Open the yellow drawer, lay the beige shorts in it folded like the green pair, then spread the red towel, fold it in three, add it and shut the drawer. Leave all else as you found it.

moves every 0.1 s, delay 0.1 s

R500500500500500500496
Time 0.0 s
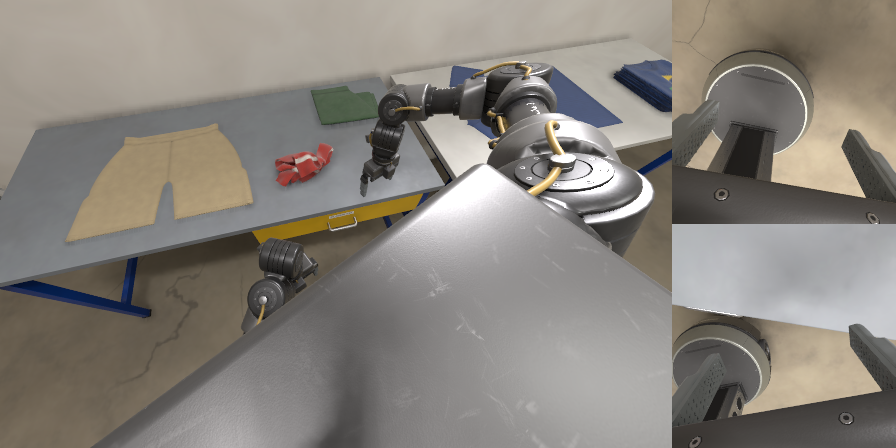C561 R537667379500600500579500561110e588573361 L475672294500600500579500561110e454640223 E463561

R500501495501495500500
R499502488502487499492
R499504483503482499500
R499504481503480499496
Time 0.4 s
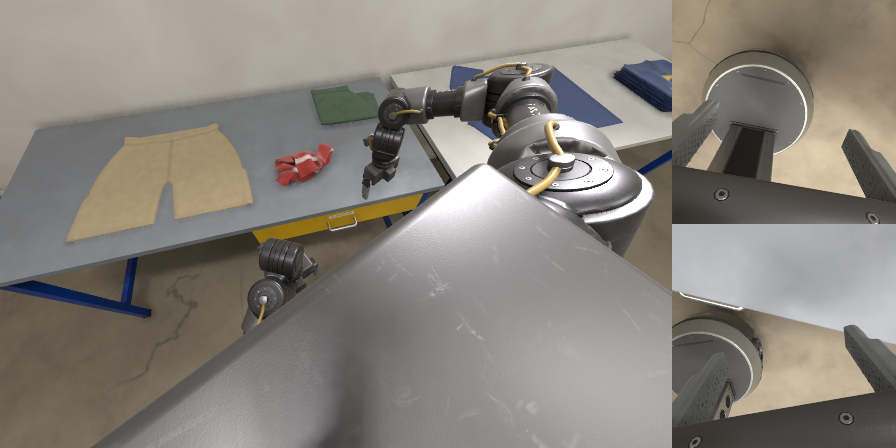C562 R536668376501600502571498570102e589573361 L475672294500600500579500561110e454640223 E463561

R500504481503479499500
R499504482503480499495
R499505482503480499500
R499505482503480499496
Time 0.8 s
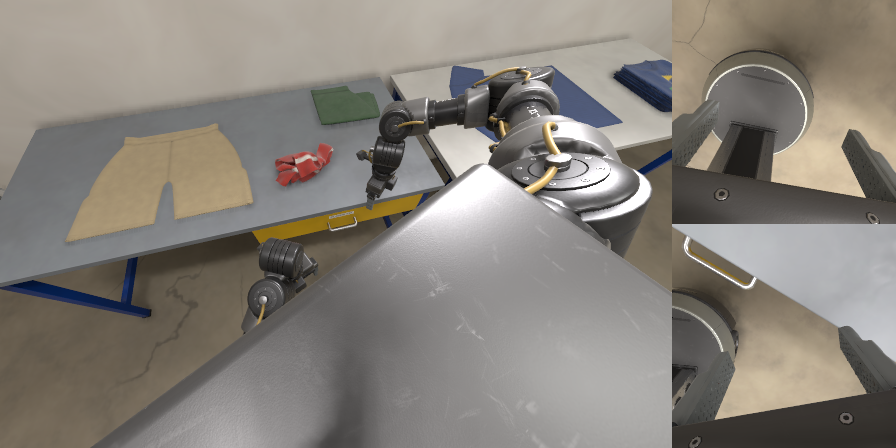C561 R536669369501600507548494588093e590574360 L475672294500600500579500561110e454640223 E463561

R499504481503480499500
R499503481503480499496
R499504481503480499500
R499505482503480499496
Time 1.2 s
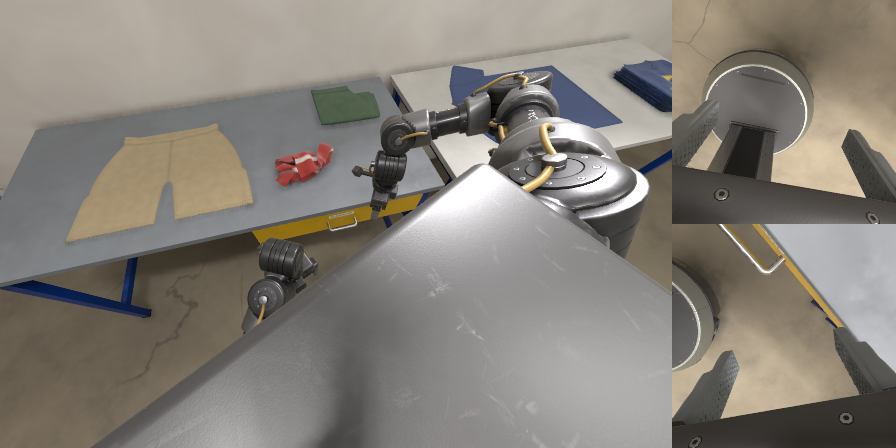C561 R536671361500599511520489597085e591576359 L475672294500600500579500561110e454640223 E463561

R498504482503480499500
R498504481503480499496
R498504481503480499500e499503499
R498504481503480499500
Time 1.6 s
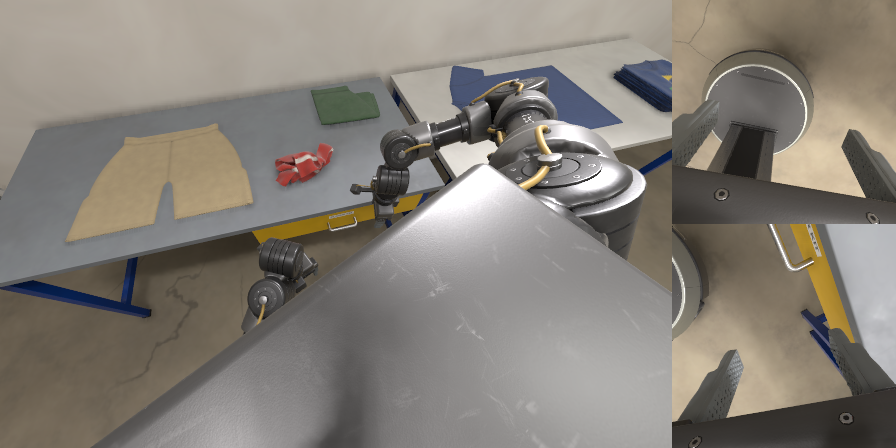C562 R535673353497599515492485598077e592578358 L475672294500600500579500561110e454640223 E463561

R499503486502485499500
hold
R500500499500498500500
R500500500
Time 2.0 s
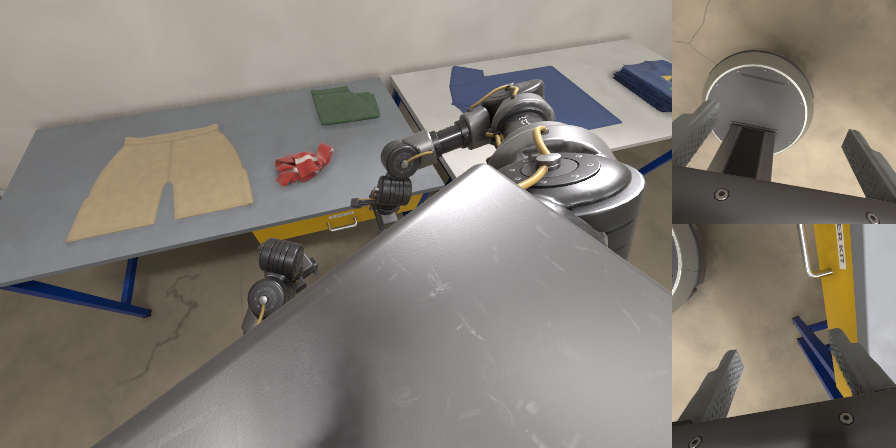C561 R535674349496598517475482595077e591580357 L475672294500600500579500561110e454640223 E463561

hold
R499502499501500501496
R495511497507498504500
R492519496512497507493
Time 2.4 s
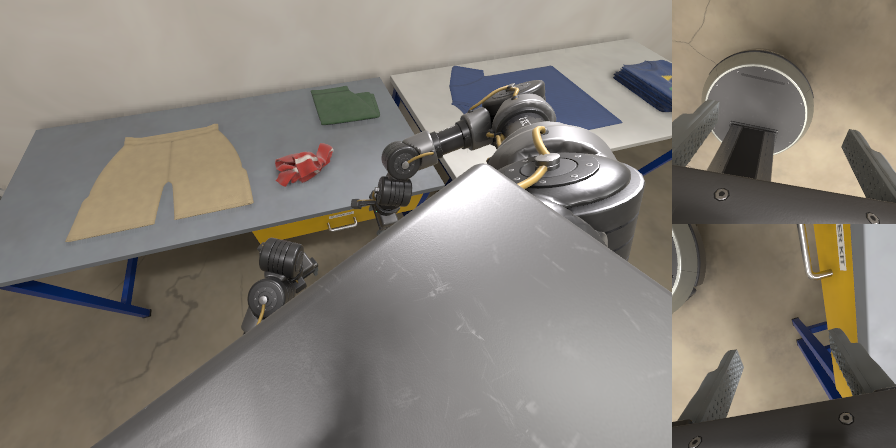C561 R535675349494598519474481595073e592580357 L475672294500600500579500561110e454640223 E463561

R493520495514497507500
R494516496513498507500e522518478
R494514497511498507496e522519476
R495512499511498506500e518521475
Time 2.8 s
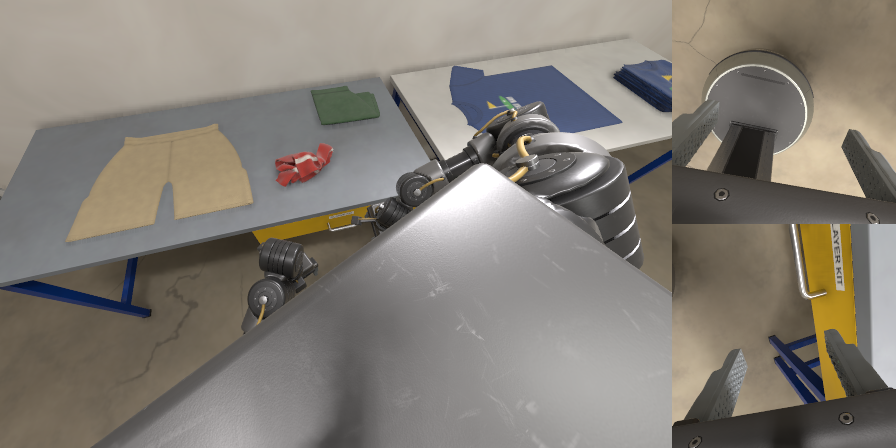C561 R531683347484592535473462589066e597587350 L475672294500600500579500561110e454640223 E463561

R495511500511498505500e511525476
R496511501510498505496e505528476
R495514501512498507500e497534476
R493516501515497508497
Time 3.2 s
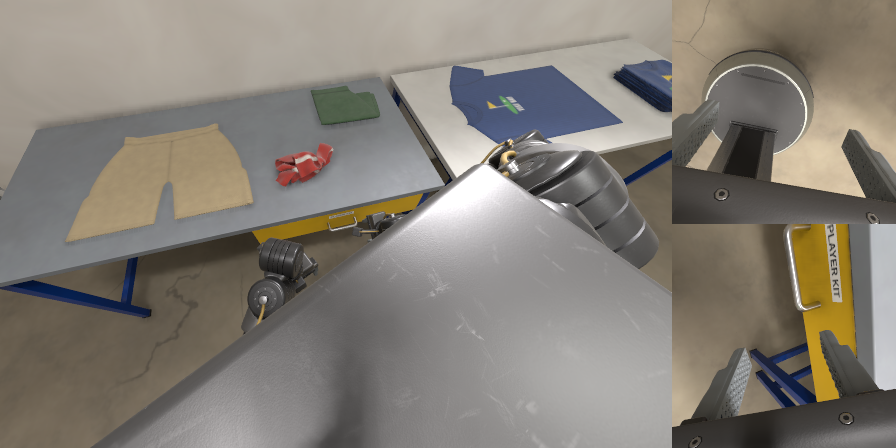C561 R529688347476585546474448582062e602596341 L475672294500600500579500561110e454640223 E463561

R492517501518497508500
R491517501519497509496
R490516500518497509500
R490515500518497509497
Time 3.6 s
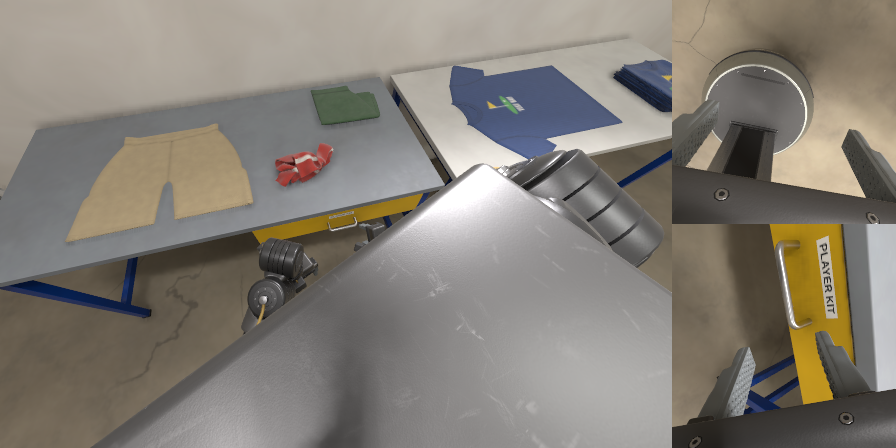C561 R526695347464569563479428566055e598612330 L475672294500600500579500561110e454640223 E463561

R490514501515497507500
R489515501512497506496e487523475
R488515505510498505500e487520478
R488514507509499504497
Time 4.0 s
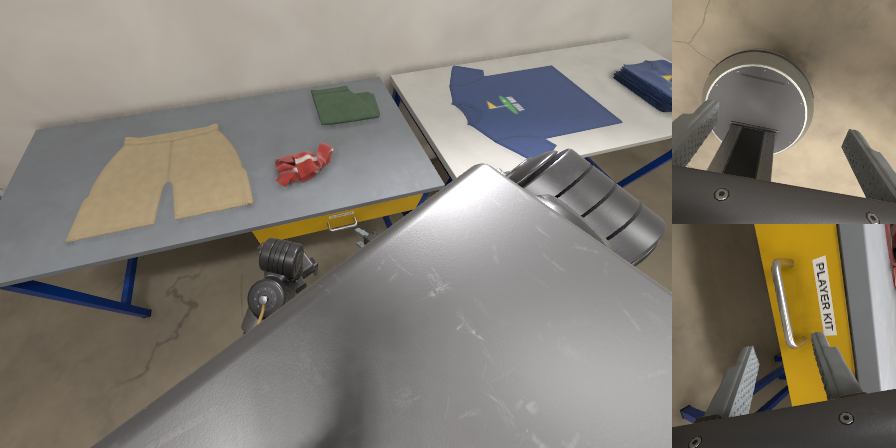C561 R522701347455552573484415550048e592623320 L475672294500600500579500561110e454640223 E463561

R487513511508499504500
R487513513508498504497
R486512515508498504500
R486511516508498504500
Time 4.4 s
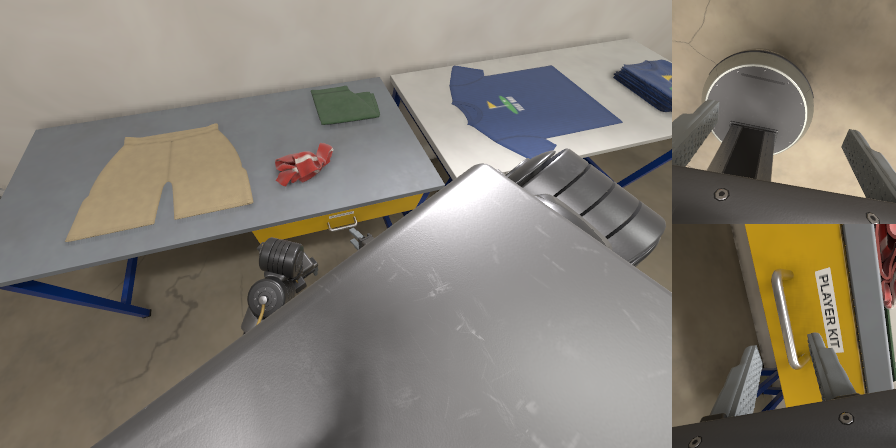C561 R516707352451539578488409539042e584630313 L475672294500600500579500561110e454640223 E463561

R490508512505499503500
hold
R499500501
hold
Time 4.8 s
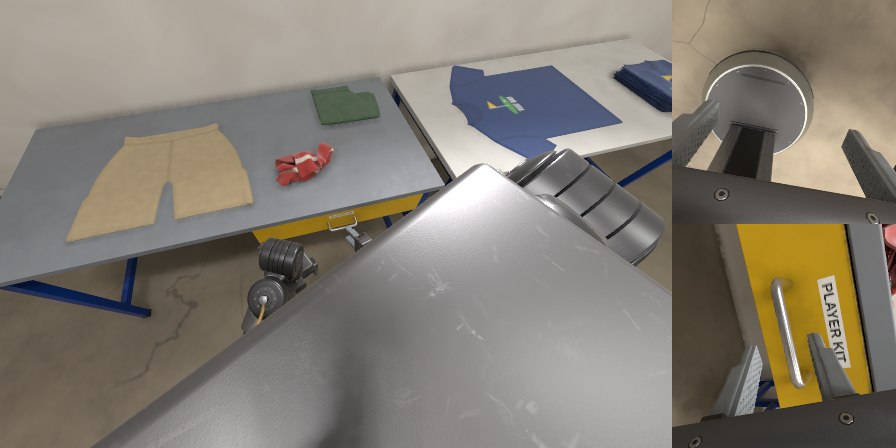C561 R513710356448533579491406533042e577634309 L475672294500600500579500561110e454640223 E463561

hold
R495503509
R489506518
R486507520
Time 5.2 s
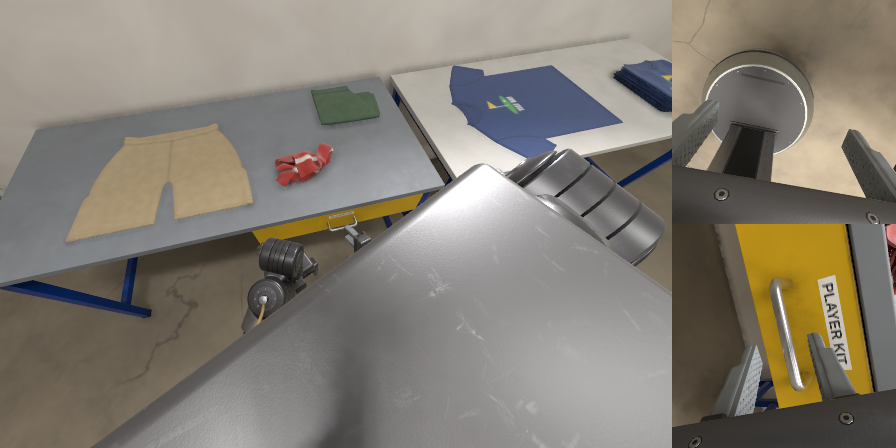C561 R511710359449533579491406533042e576634310 L475672294500600500579500561110e454640223 E463561

R489506516500500500500
R492504511
R496503507
hold
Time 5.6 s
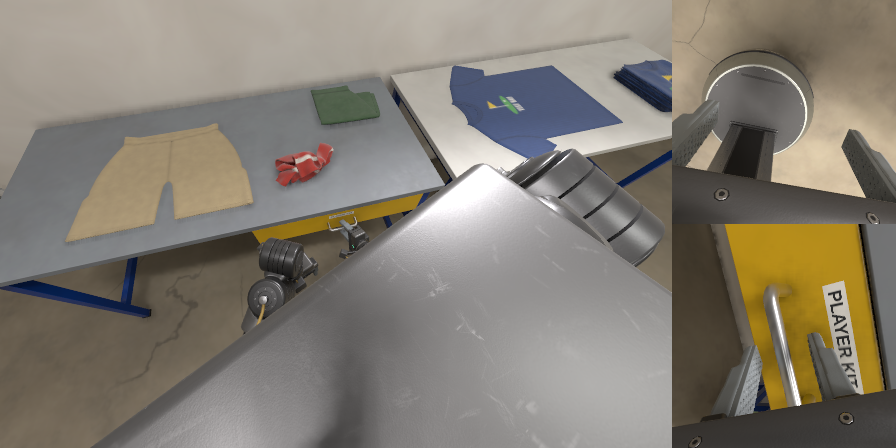C562 R508713365449533579491406533042e570635311 L475672294500600500579500561110e454640223 E463561

hold
hold
R500500500500500500460
R500500500500500500460
R499500500500500500460
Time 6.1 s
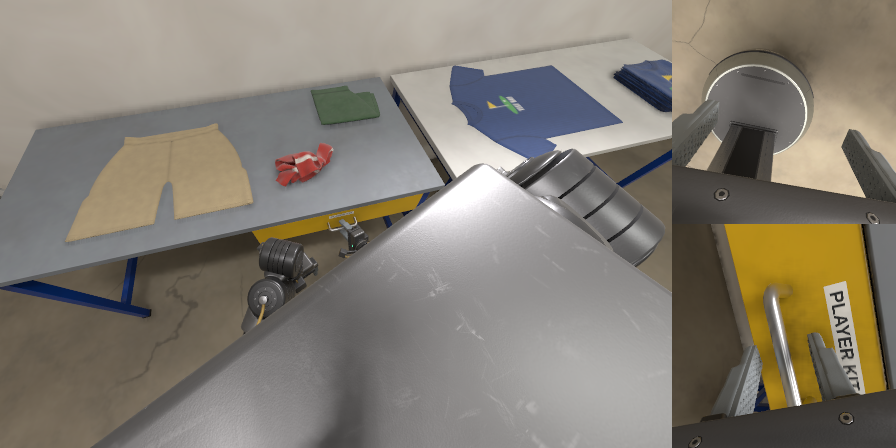C561 R507713365449533579491406533042e570636311 L475672294500600500579500561110e454640223 E463561

R499500500500500500464
hold
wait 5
R501500497
R501500495
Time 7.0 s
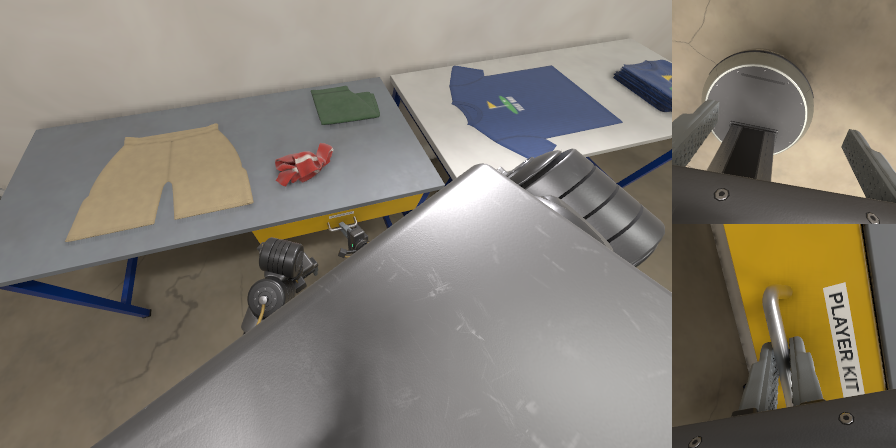C561 R507713365449533579491406533012e569636311 L475672294500600500579500561110e454640223 E463561

R502500492
R503500490
R503500487
R504500486
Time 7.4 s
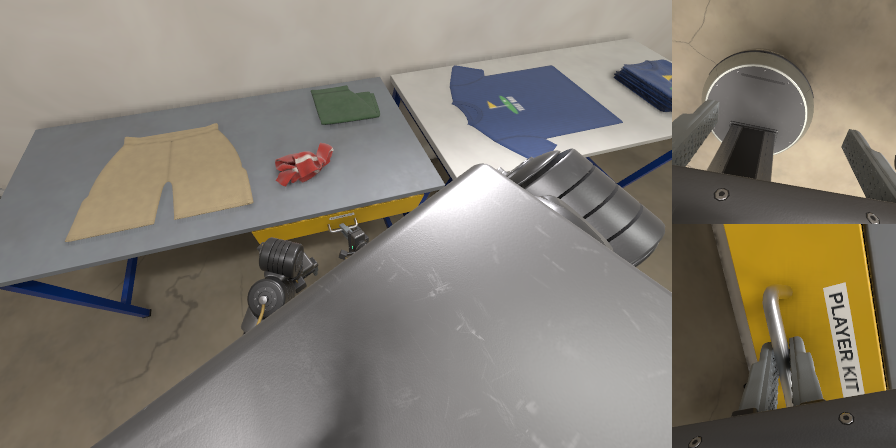C562 R508713363449533579491406533012e570636310 L475672294500600500579500561110e454640223 E463561

R504500484
R505500482
R505500479e503502493
R506500477
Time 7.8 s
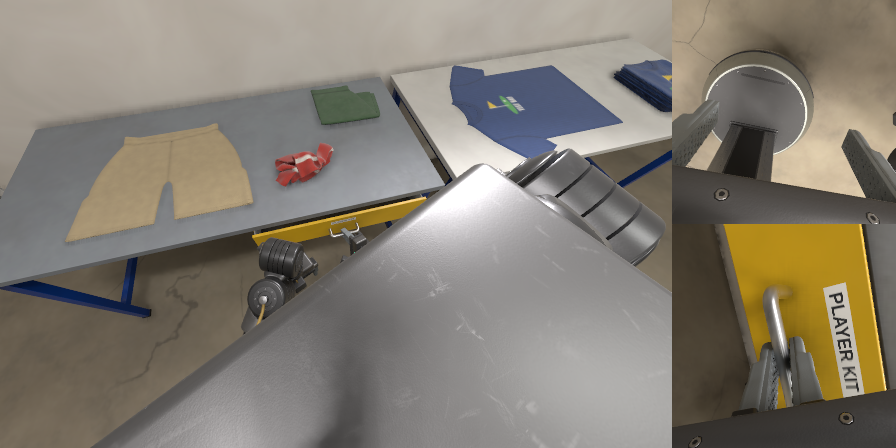C562 R509713358449533579491406533012e572636307 L475672294500600500579500561110e454640223 E463561

R506500476
R507500474
R508500471e510503477
R508500469e512503472
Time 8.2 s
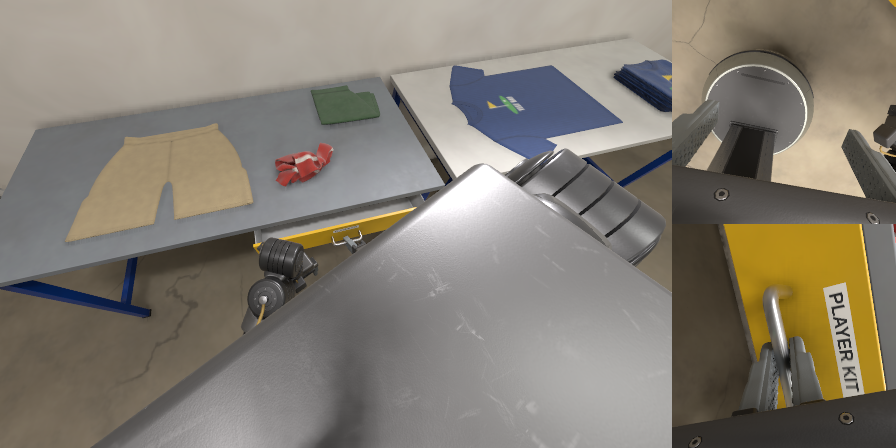C562 R512713348449533580491406533012e574637303 L475672294500600500579500561110e454640223 E463561

R509500466e512503472
R509500464e511503471
R509500463e511502467
R510500461e511501464
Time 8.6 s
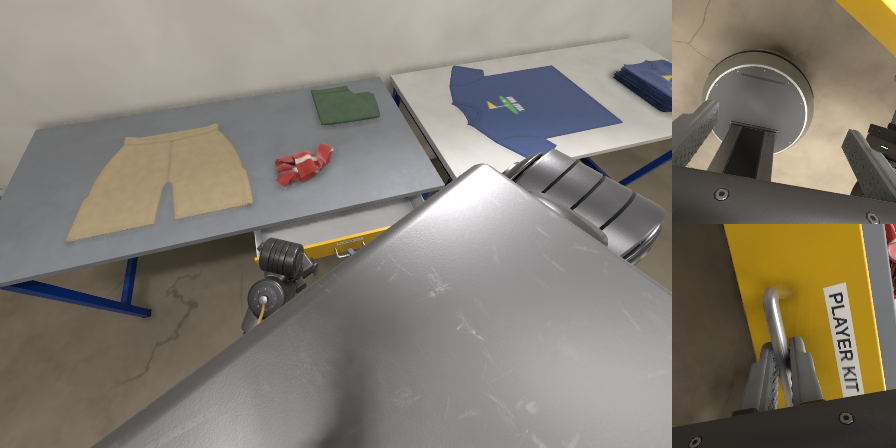C562 R515713335449533580491406533012e578638292 L475672294500600500579500561110e454640223 E463561

R511500458e510500461
R510500459e509499462
R507500472e505498474
Re502499489
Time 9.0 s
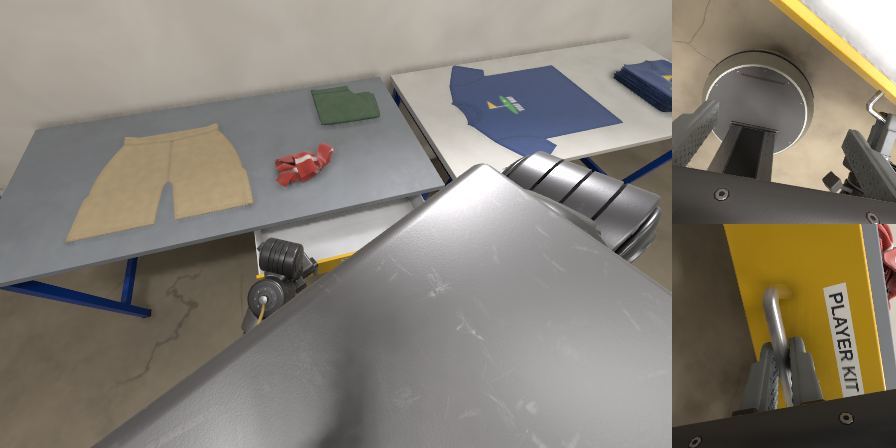C562 R519713320449532579491406533012e583638277 L475672294500600500579500561110e454640223 E463561

hold
hold
R501500493
R503500486e503498483
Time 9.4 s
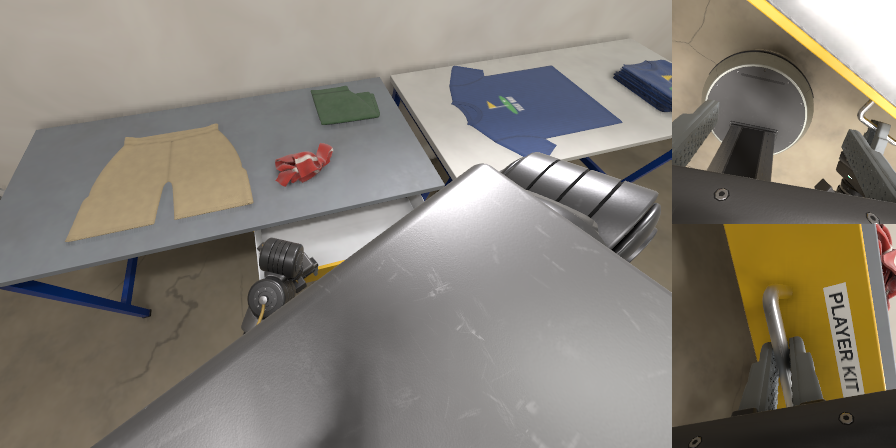C561 R520713317449533579491406533012e583638274 L475672294500600500579500561110e454640223 E463561

R505500479e504497476
R505500477e503497475
R505500477e502497476
R505500478e502496477
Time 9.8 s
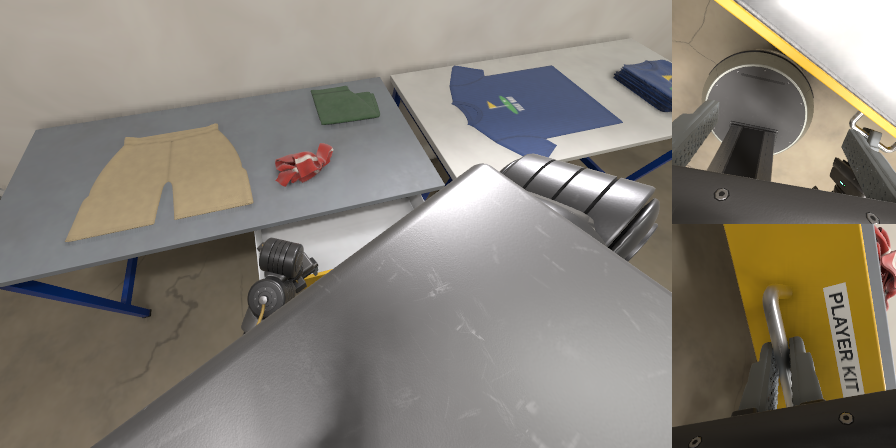C561 R522713310449532579491406533012e584637267 L475672294500600500579500561110e454640223 E463561

R505500478e500497479
R505500478
R505500478
R505500478e499496479
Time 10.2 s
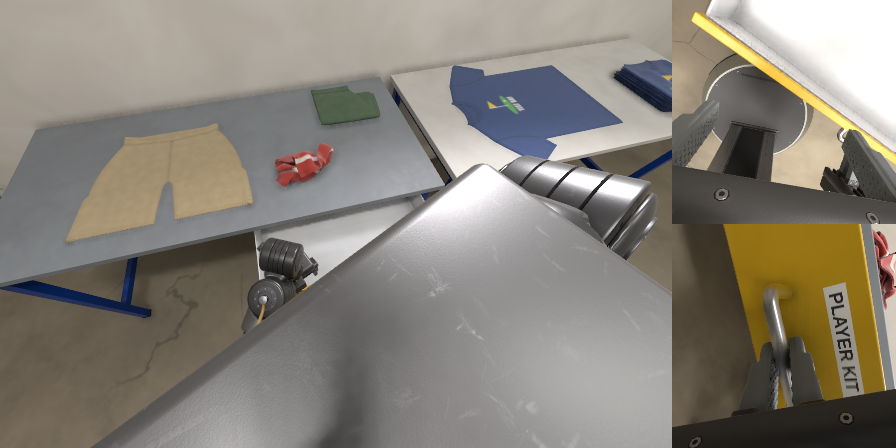C562 R524713302449532579491406533012e585636259 L475672294500600500579500561110e454640223 E463561

R505500478e498495479
R505500479e497496482
R503500486
hold
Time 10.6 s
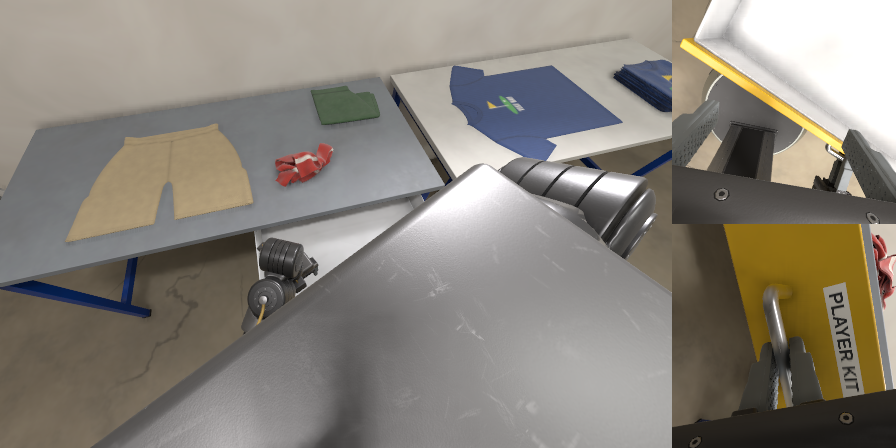C562 R526713294448532579491406533012e584634252 L475672294500600500579500561110e454640223 E463561

hold
hold
Re501499496
Re502496490
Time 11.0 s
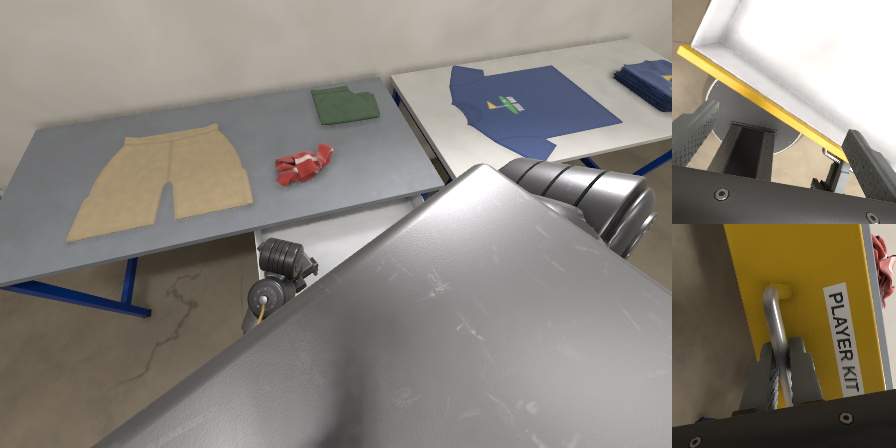C562 R526713293449533579491406533012e584634251 L475672294500600500579500561110e454640223 E463561

Re503494485
Re503493482
Re502493482
Re500493482
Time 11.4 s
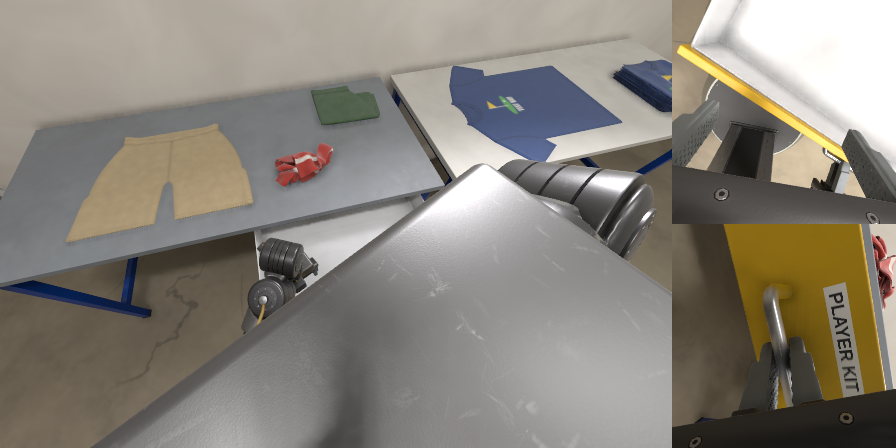C561 R526713293448533579491406533012e585632247 L475672294500600500579500561110e454640223 E463561

R500500498e498493482
R501500493e497494484
R503500487e497496487
R504500482
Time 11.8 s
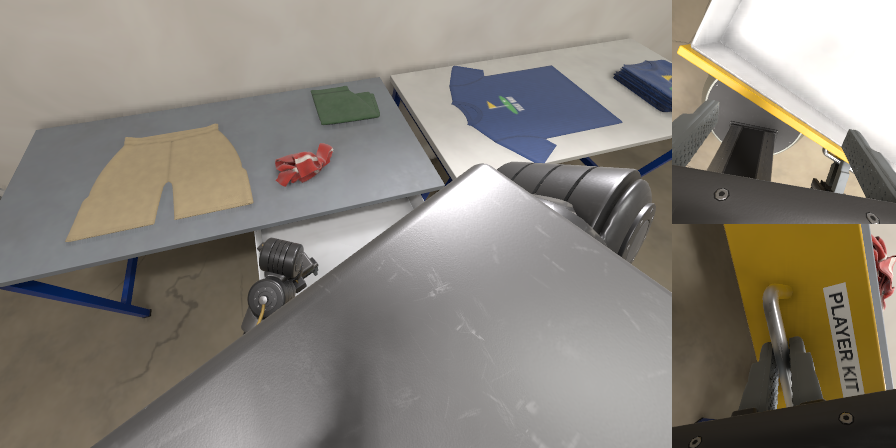C562 R527713293448532579491406533012e585629240 L475672294500600500579500561110e454640223 E463561

R504500481
R504500481
R504500481
R504500481
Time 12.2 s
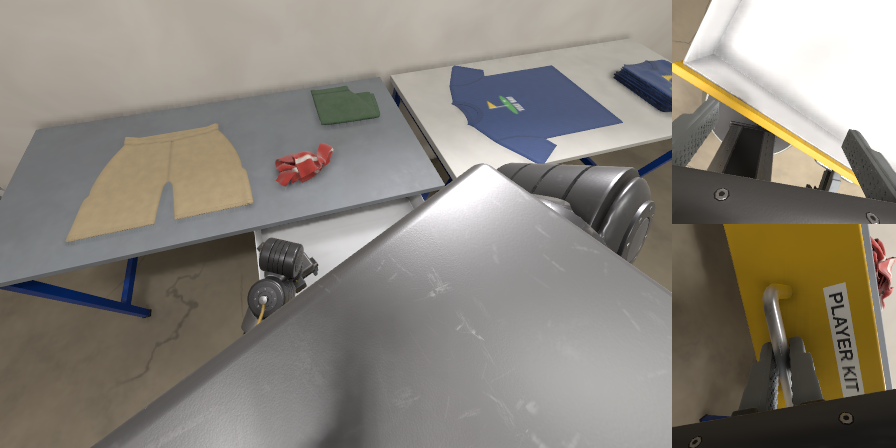C561 R528713286448532579491406533012e584628236 L475672294500600500579500561110e454640223 E463561

R503500483e495495486
R502500488e496495489
Re498498494
hold
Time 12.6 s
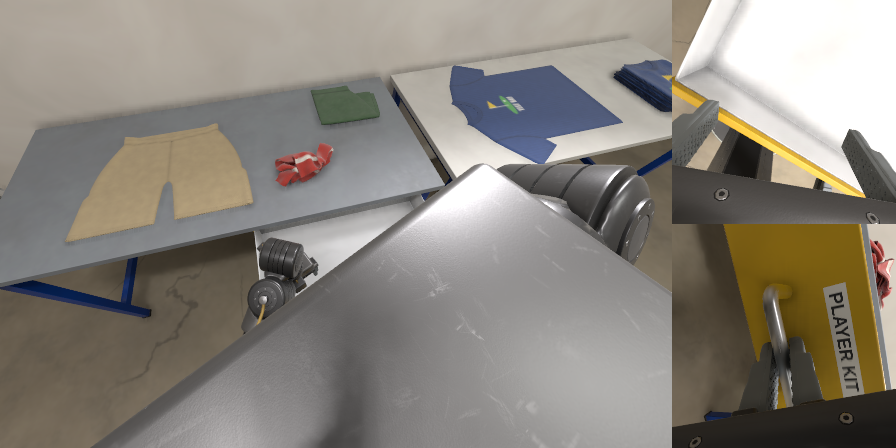C561 R530713280448532579491406533012e583626232 L475672294500600500579500561110e454640223 E463561

hold
hold
hold
Re498496493
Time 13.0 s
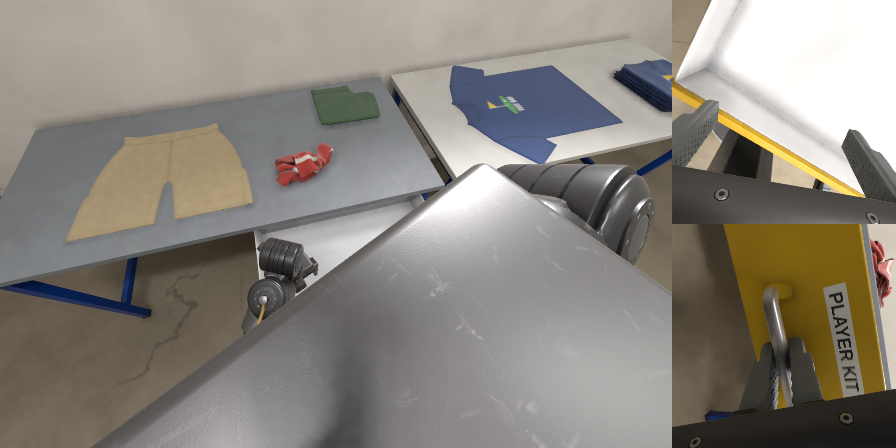C562 R530713280449533579491406533012e583626231 L475672294500600500579500561110e454640223 E463561

Re497494488
Re496493487
Re495494488
R500500497e494495489
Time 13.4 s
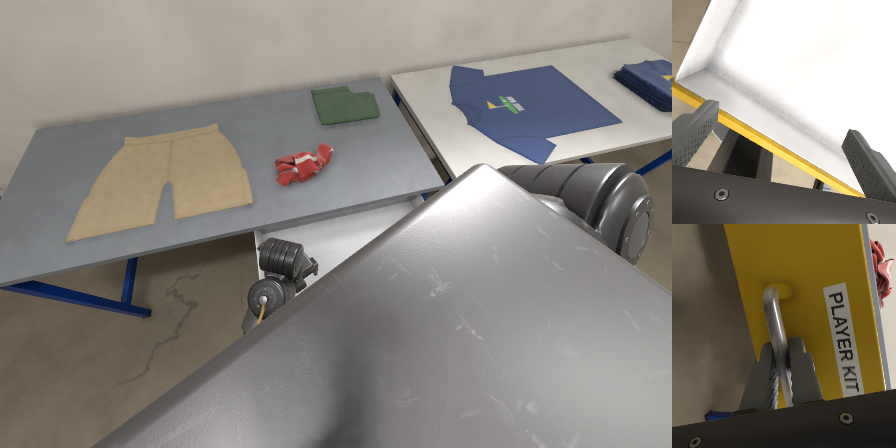C561 R530713280448533579491406533012e582624228 L475672294500600500579500561110e454640223 E463561

R501500493e495496491
R502500487e496497492
R503500484
R503500484
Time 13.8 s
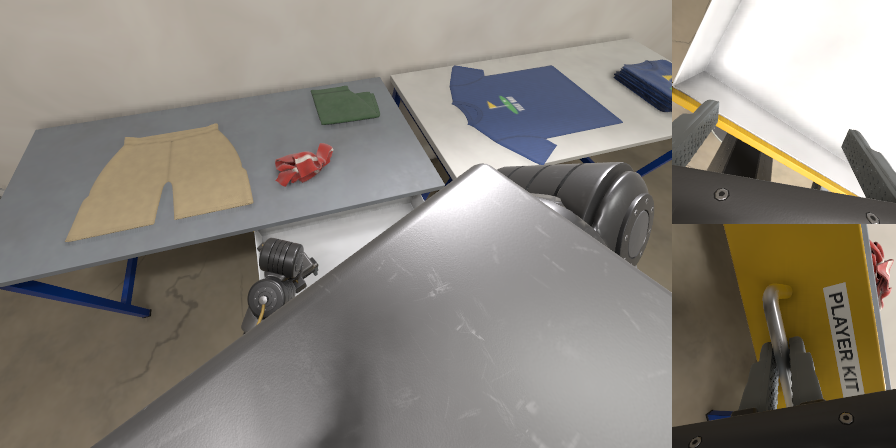C562 R531713277448532579491406533012e581622224 L475672294500600500579500561110e454640222 E463561

R503500485
R504500481
R505500475
R506501474
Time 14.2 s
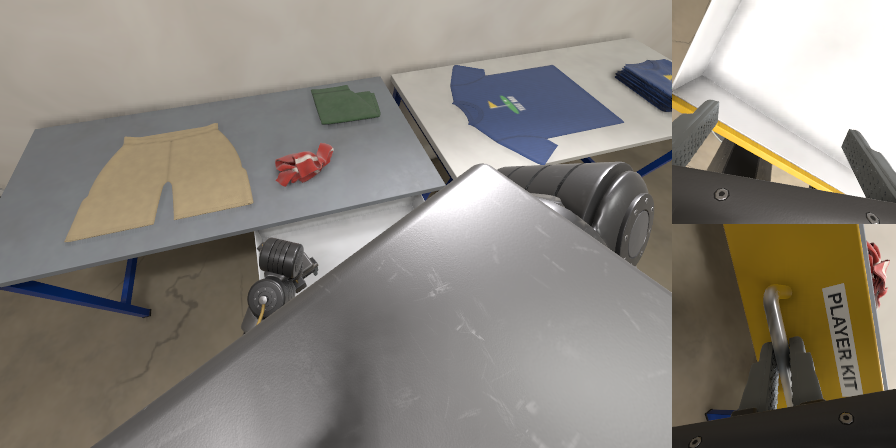C562 R532712274449531580491405531012e580622222 L475672293500600500579500561110e454640221 E463561

R505502476
hold
hold
hold
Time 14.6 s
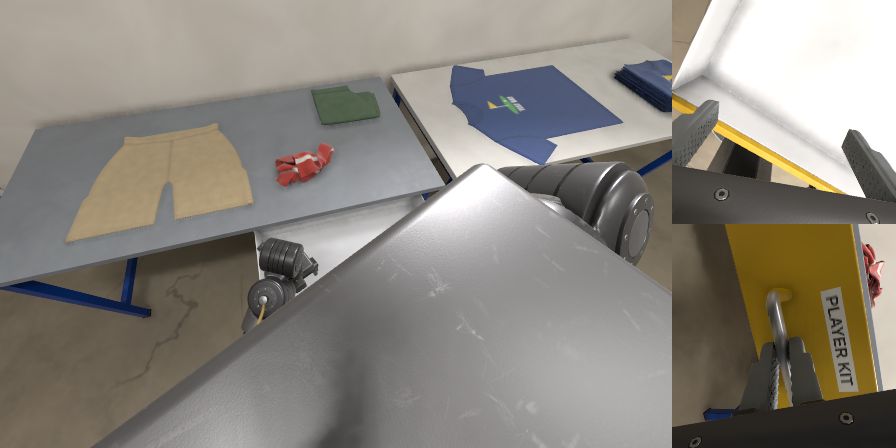C562 R532712272449529581492405530012e578621222 L475672294500600500579500561110e454640222 E463561

R505505484496499499510
hold
hold
hold
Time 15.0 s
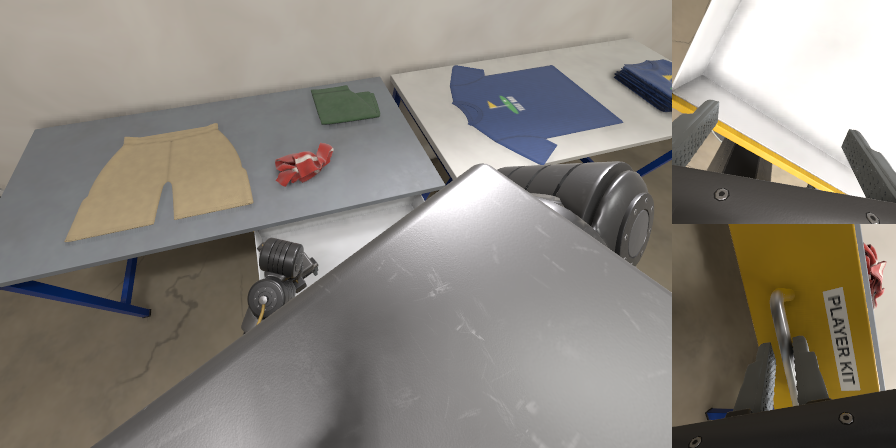C562 R532712270449531580491405531023e578621221 L475672294500600500579500561110e454640222 E463561

R502501497499500500522
hold
hold
hold
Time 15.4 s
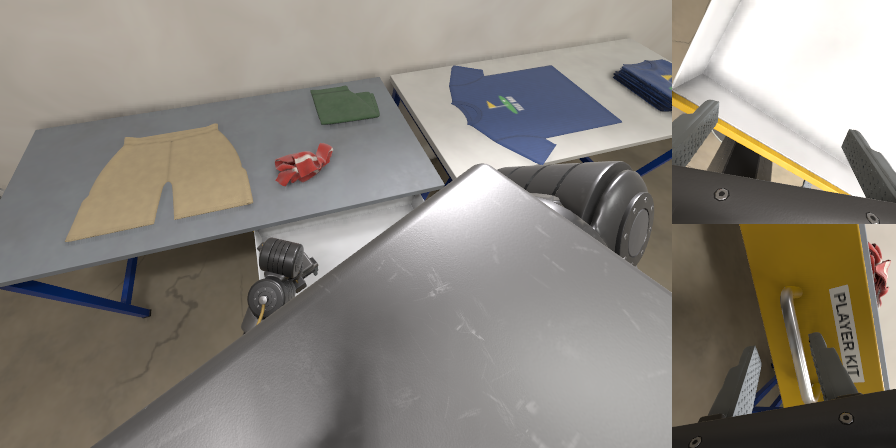C562 R533713269449532580491406533044e578621221 L475672294500600500579500561110e454640223 E463561

R500500499
R503499496
R507498493
R511497492500500500503
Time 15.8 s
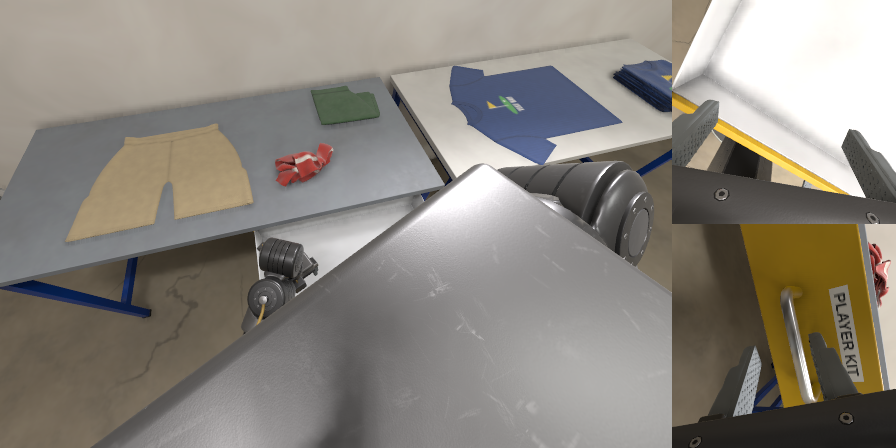C561 R534712268449532580491406533044e578621221 L475672294500600500579500561110e454640223 E463561

R513495492
R515494495496500498500
R515494499491502496500
R515492502488503494500
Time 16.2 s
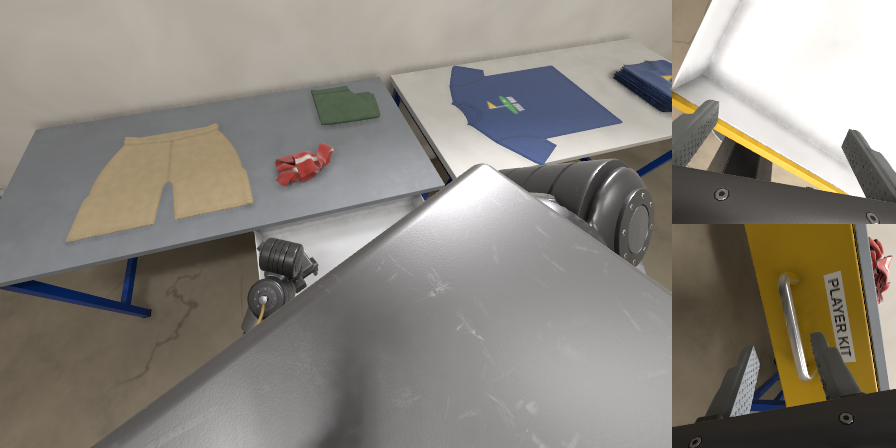C561 R539711265450536578489407536047e582617219 L475672294500600500579500561110e454640223 E463561

R515489503487503493500
R516486504487502493500
R517483504487502493500
R517480505487503494503
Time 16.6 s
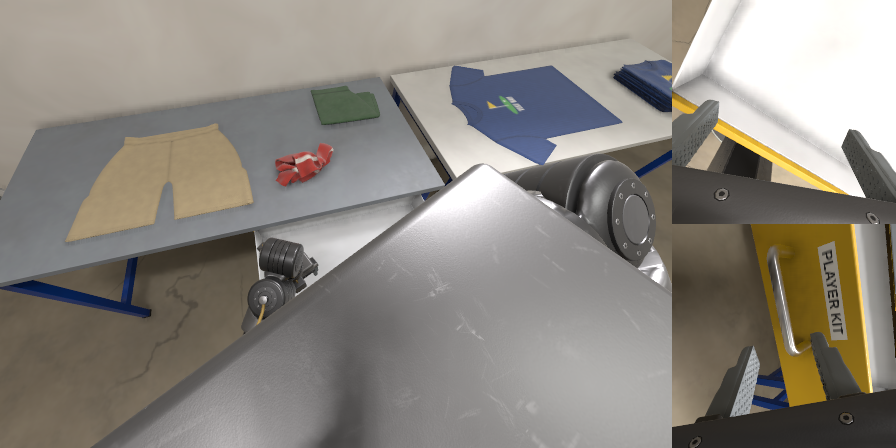C561 R546706267457555572483417553047e595607215 L475672294500600500579500561110e454640223 E463561

R518477506487503494500
R519476509487503493500e534474509
R520474511487502493500e548482533
R514481508491502495500e540491535
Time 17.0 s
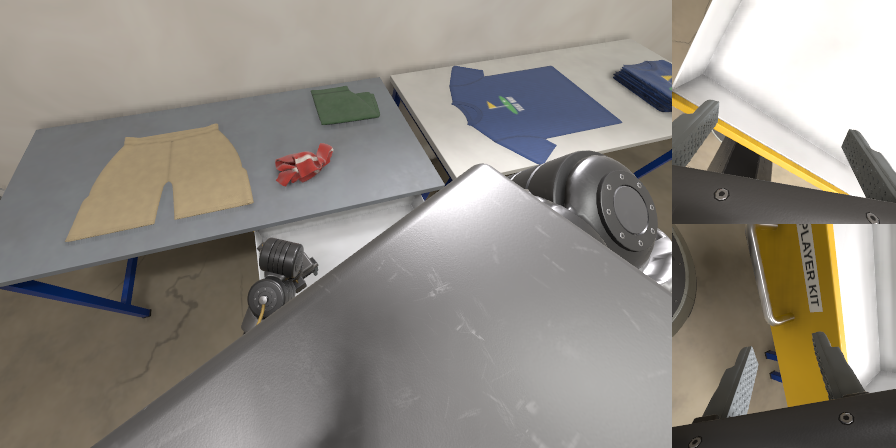C561 R553696270467572561478431569050e607595216 L475672294500600500579500561110e454640223 E463561

R508491504e519497519
hold
hold
R499500499500500500500
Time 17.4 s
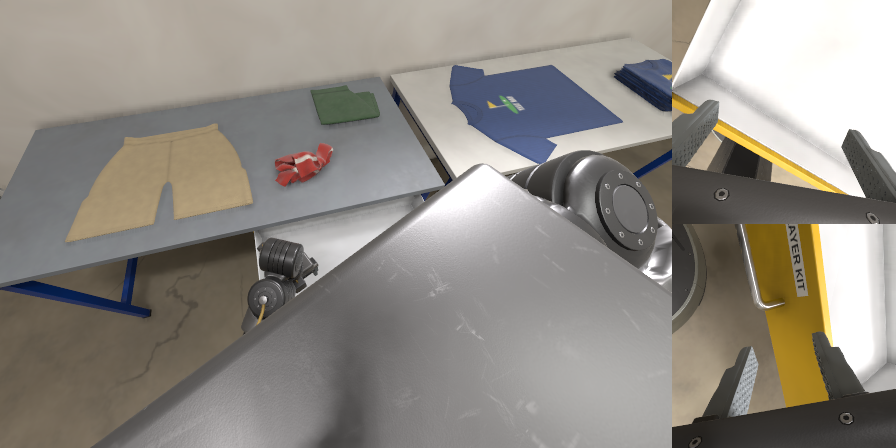C562 R556692271469576557476436573050e617592225 L475672294500600500579500561110e453640222 E463561

hold
hold
hold
hold
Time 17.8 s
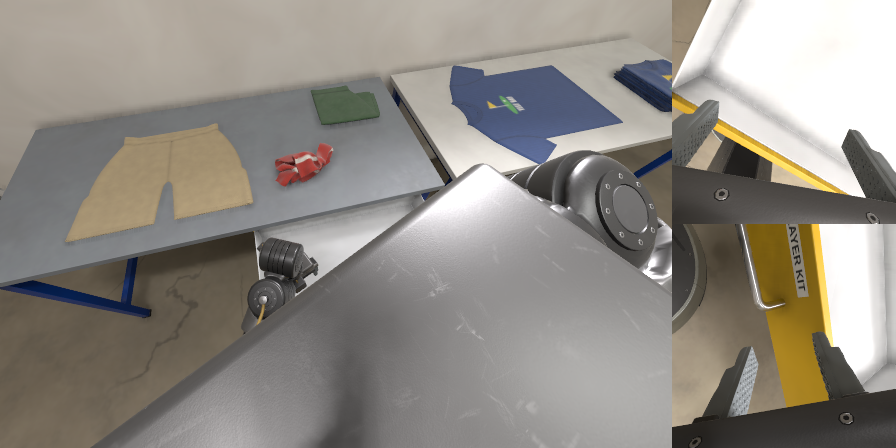C562 R556692271469576557476436573050e617592225 L475672294500600500579500561110e453640222 E463561

E511499
E535496
E568492
E601488
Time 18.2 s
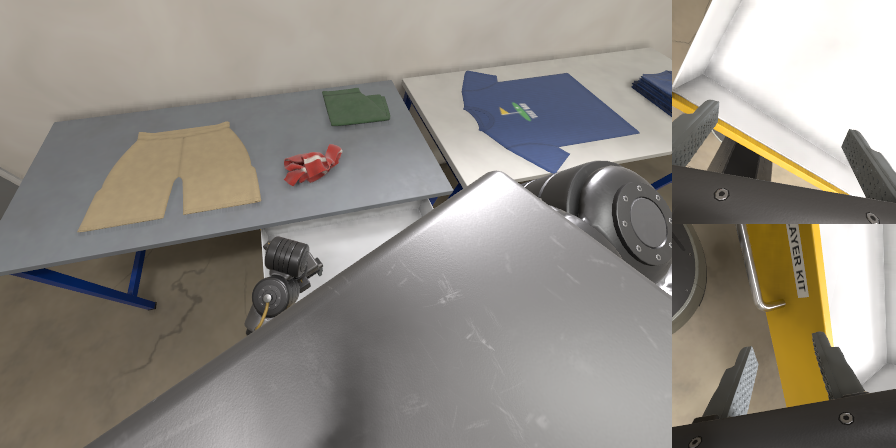C561 R559693267474576559482436574050e616592216 L480672296500600500583500555110e453640227 E467561

E626485
E638484
E636485
E621486
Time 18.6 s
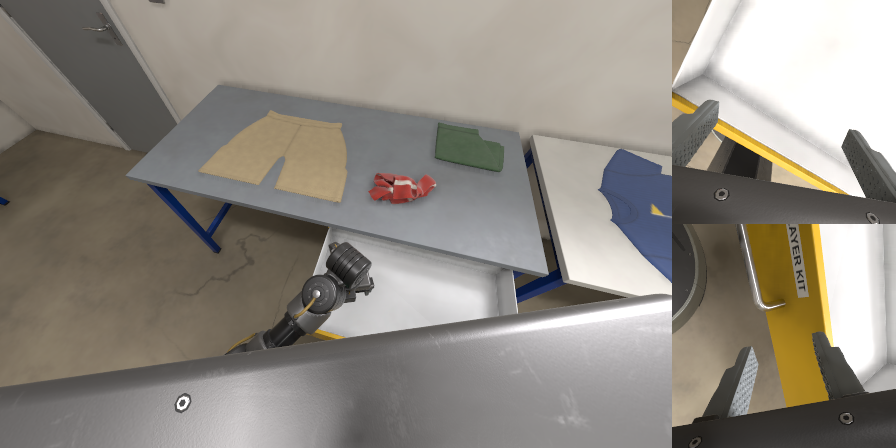C557 R568694234507576565522436573050e593594160 L514673298500600500600500506110e457641251 E497557

E592489
E556493
hold
hold
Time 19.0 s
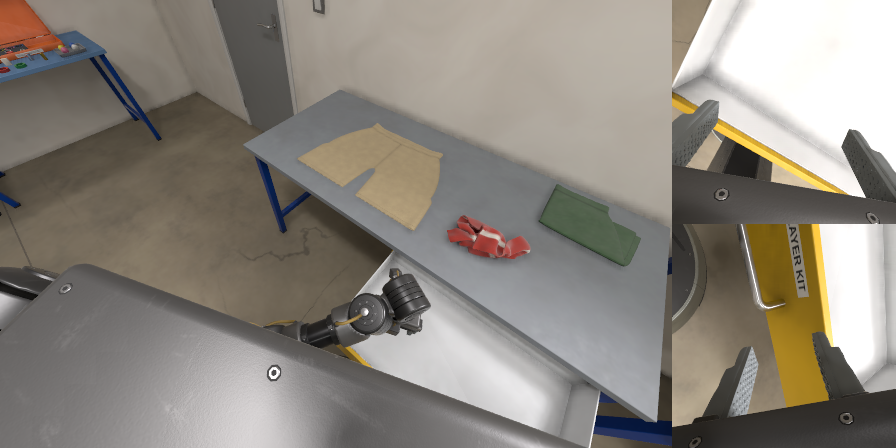C555 R564695208531576557548436560050e559594131 L538674289500600500595500468110e467642267 E519554

hold
hold
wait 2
R506496503499500503500
R513491507497499506503e526497497
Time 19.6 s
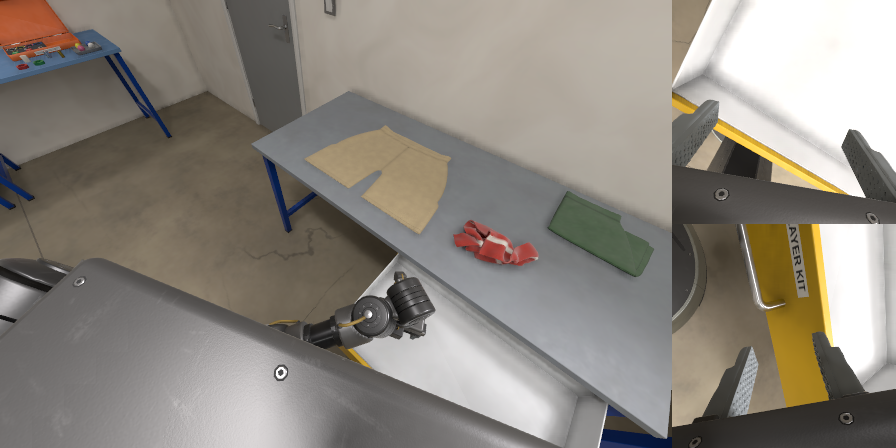C555 R564695207532576557549436559050e557594130 L539674288500600500594500467110e468642267 E520554

R518489509497499507500e534497497
R519490511497499507500
R520491513497499507500
R519490515496499507500
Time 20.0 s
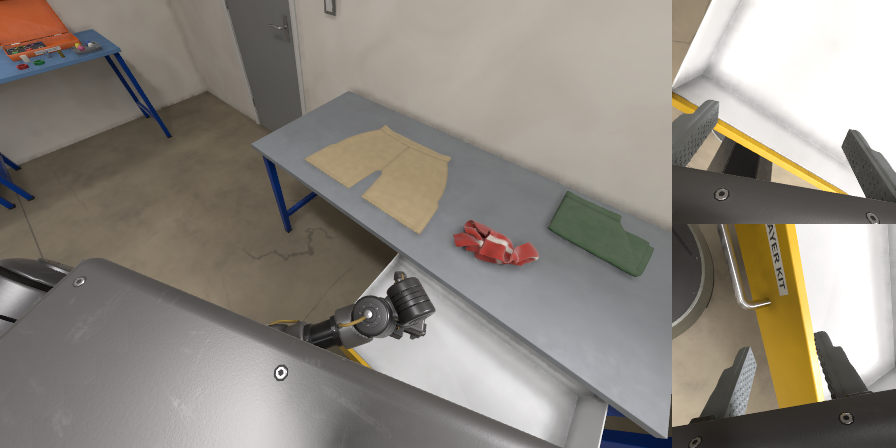C555 R570691211524581554554443562053e569593129 L539674288500600500594500467110e467642267 E520554

R521490516496499507500
R522491517497499507500
R524492519497499508503
R525493522497499508500 L500500500
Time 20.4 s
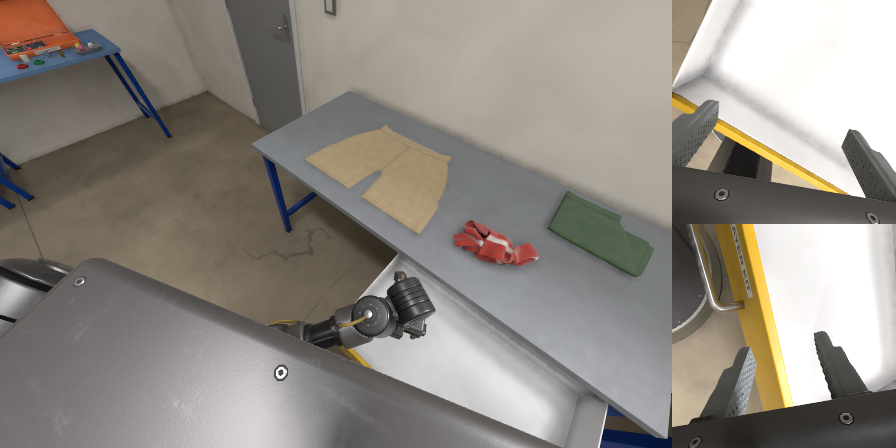C555 R579687217515586550558452566053e586593132 L539674288500600500594500466110e468642267 E520554

R527493525496499508500
R528493527496499509500
R529493528496499509500
R529494528496499508500
